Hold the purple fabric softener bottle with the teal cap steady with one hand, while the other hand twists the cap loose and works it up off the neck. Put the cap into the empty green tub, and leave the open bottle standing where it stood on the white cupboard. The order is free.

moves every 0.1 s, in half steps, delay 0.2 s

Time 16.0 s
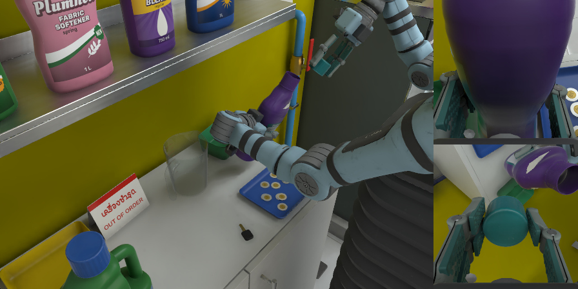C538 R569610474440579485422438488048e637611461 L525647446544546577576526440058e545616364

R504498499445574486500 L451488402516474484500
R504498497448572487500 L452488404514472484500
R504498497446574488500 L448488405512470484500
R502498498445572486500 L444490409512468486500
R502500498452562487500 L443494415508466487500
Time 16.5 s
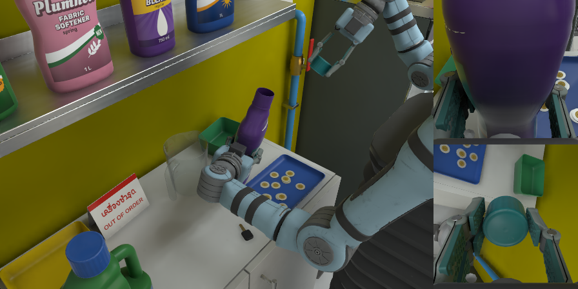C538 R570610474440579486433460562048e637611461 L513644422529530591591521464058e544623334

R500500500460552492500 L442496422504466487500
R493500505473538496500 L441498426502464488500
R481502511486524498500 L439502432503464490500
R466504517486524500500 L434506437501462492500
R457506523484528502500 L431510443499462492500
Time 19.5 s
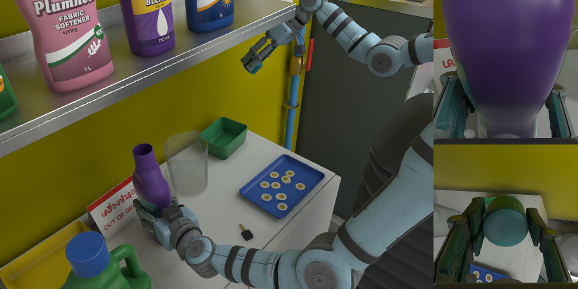C538 R525617494435576508552536578048e603596452 L458658394443520580581500558058e541620326

hold
hold
L502502500498500500540
L502502500498500500540
L502502500500500498540
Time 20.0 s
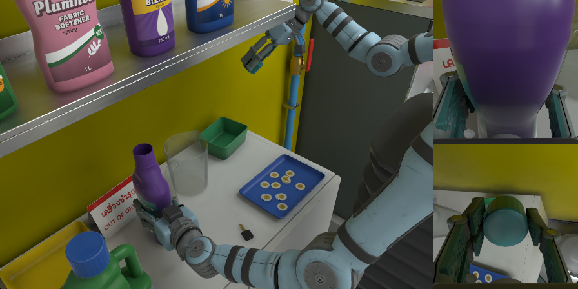C538 R525617495435576508552536578048e604596453 L458658394443520580581500558058e541620326

L500500500500500498539
hold
L500502498
L505500493
L514494482
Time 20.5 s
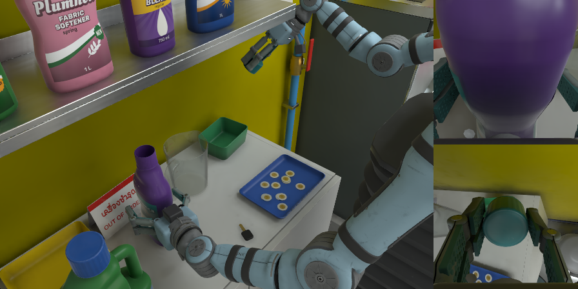C538 R525617495435576508552536578048e604596453 L458658394443521579581500558108e541620326

L522490469
L530488459
L537486450
L544484439
L545480437
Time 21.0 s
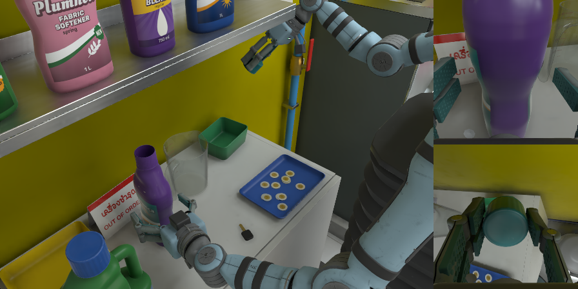C538 R525617495435576508552536578048e604596453 L465656385443521579581500559108e547620313

L544474439
L530460457
L508436483500502502500
L492422503
L487422510500502500500
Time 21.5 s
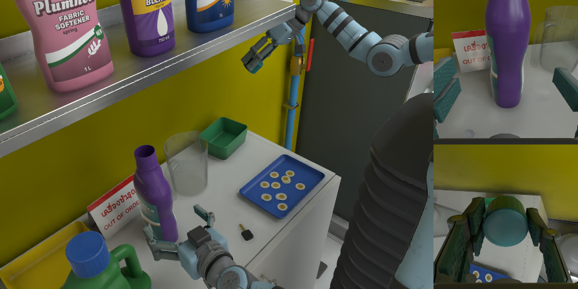C538 R525617495435576508552536578048e604596453 L473643372443522579581500558108e550610291

L488426512500502500500
L491436509
Re500502500 L493448509500500500500e472460488
L495462507
L497482507
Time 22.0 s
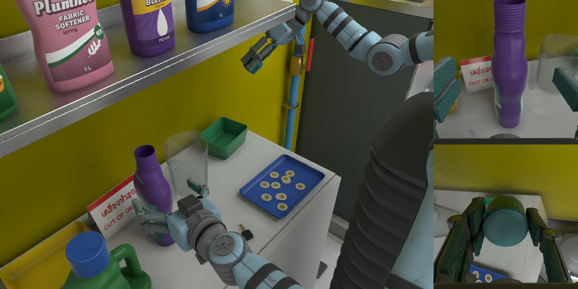C538 R525617495435576508552536578048e604595453 L471627374444524579582500558108e541595284

hold
hold
hold
R502500500 L500498500
hold
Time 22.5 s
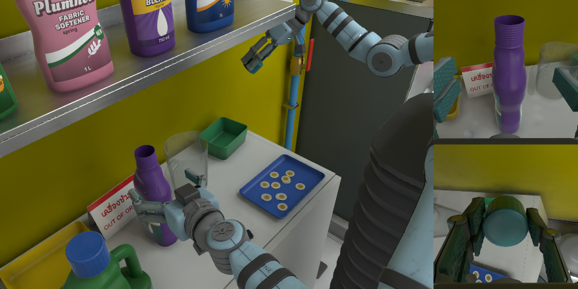C538 R525617495435576508552536578048e603596453 L471625374444523579582500558108e539594284

hold
R500502500 L500504500
R500512500e500512500 L500512500e500512500
R500526500e500526500 L500524500e498522498
R500538500e500540500 L500538500e498538498
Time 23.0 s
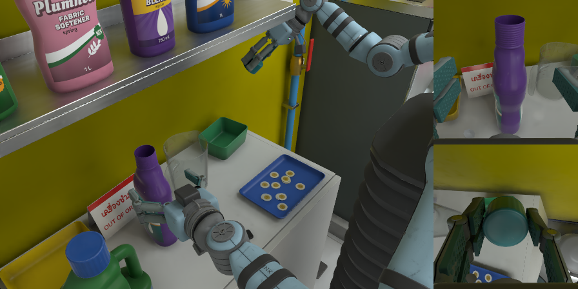C538 R525619495435576508552536578048e604597453 L471626374444523579582500558108e539595284

R500546500e502546500 L500548502e502548502
R500552500e502548500 L500552502e505554503
R500550500e502546500 L500550502e504550501
R502546500e502546500 L500546500e502546500
R502538500e500542502 L500540500498500500500e498538498
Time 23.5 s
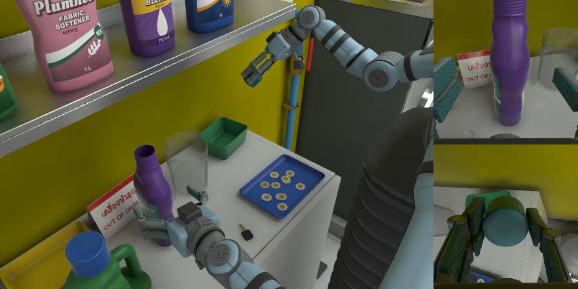C538 R525631495435576508552536578048e604609452 L471639374444523580582500558108e540608284

R500538500e500540502 L500538500e498538498
R500540500e500540502 L500540500e500540500
R500542500e500542500 L500542500e502542500
R500540500e500542500 L500540500e500542500
R500540500e500540500 L500540500e500540500
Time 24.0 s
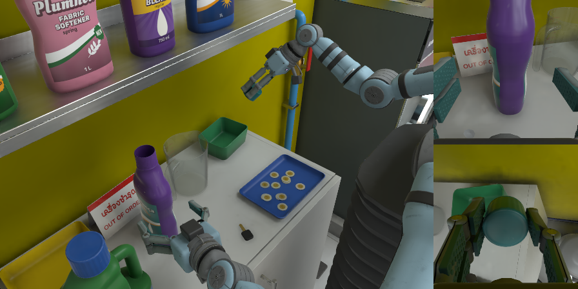C538 R525643495435576508552536578048e604621452 L471650374444524579582501558108e540620284

R500536500e500540502 L500538500e500538500
R502532500e500538502 L500532500e496532499
R502522500e498532502 L500522500e491520495
R500510500
L502502500
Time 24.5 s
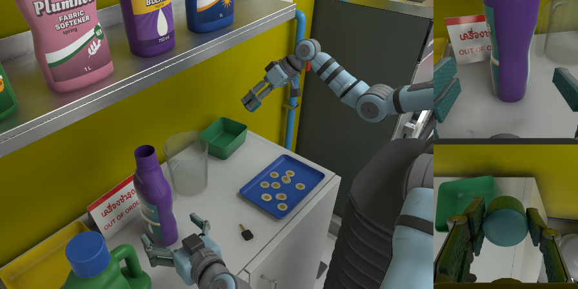C538 R525652495435576509552536578048e604631452 L471660374444524579582501558108e539629284

hold
hold
hold
R484500484
R467500466
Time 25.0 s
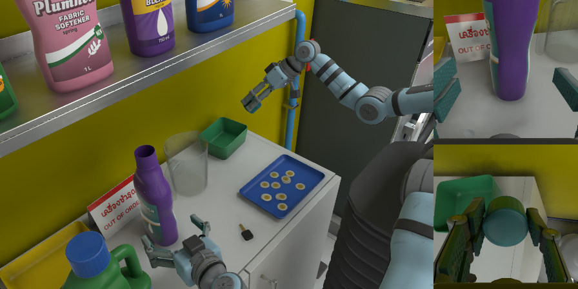C538 R525652494435576508552536578048e604632453 L471660374444524579582501558108e539629284

R448502447500500498500
R436502435501498496500
R434502433
R443510440502500500500 L500500500
R463530465
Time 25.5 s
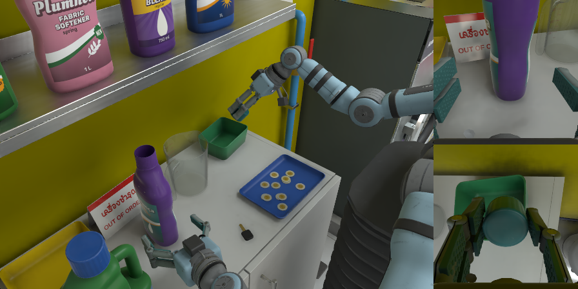C538 R511653481437577508552534578048e594627443 L471660374444524579582501558108e539629284

R480550491
R486562502
R486562504
R488554504
R492544503
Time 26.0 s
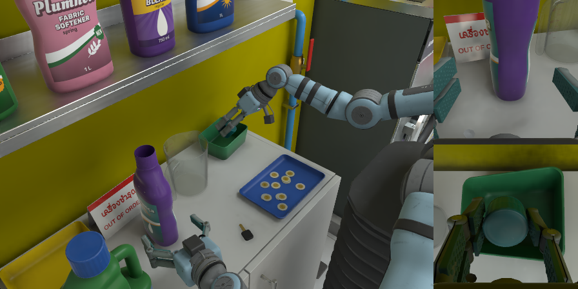C538 R504666476437577509552534578048e591625441 L471660374444524579582501558108e539629284

R496526503
R501508504500502500515
hold
R502500502500500500500
hold
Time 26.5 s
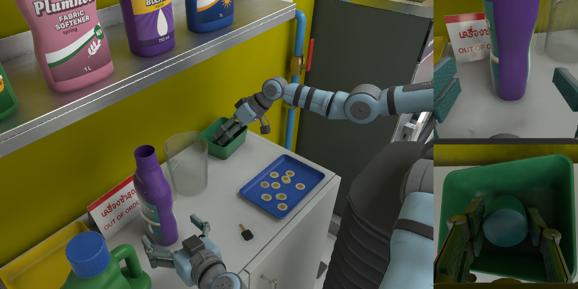C538 R502672477437577509553534578059e591623442 L471660374444524579582501558108e539629284

R500498500
R504482499
R510464499
R516446498
R522432497
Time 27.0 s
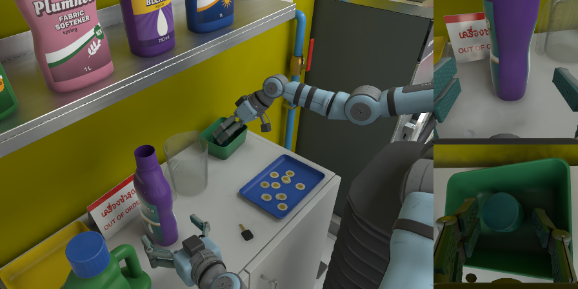C538 R503668477437577509552534578063e591625441 L471660374444524579582501558108e539629284

R534428499
R547430505
R558446510
R558466512
R550480509
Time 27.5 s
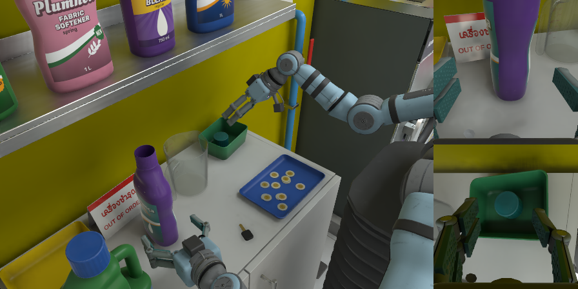C538 R516649477436577510552534578063e595631440 L471660374444524579582501558108e539629284

R535488507
R519494503
hold
hold
hold
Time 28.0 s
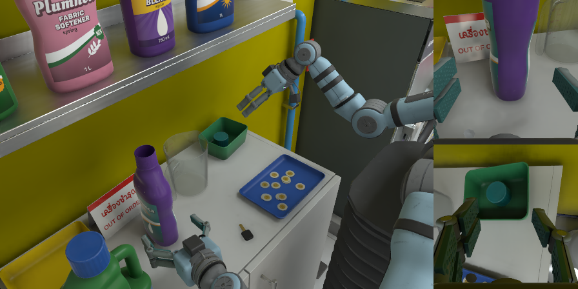C538 R522646479437577509552534578063e598634441 L471660374444524579582501558108e539629284

hold
hold
hold
hold
hold
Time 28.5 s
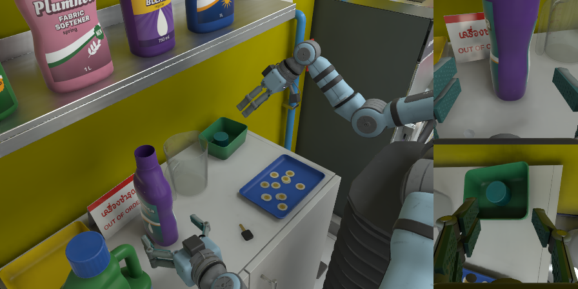C538 R522646479437577509553534578063e598634441 L471660374444524579582501558108e539629284

hold
hold
R500500500
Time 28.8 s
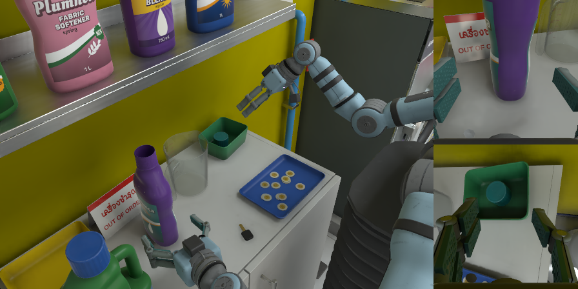C538 R522646479437577509553534578063e598634441 L471660374444524579582501558108e539629284

done
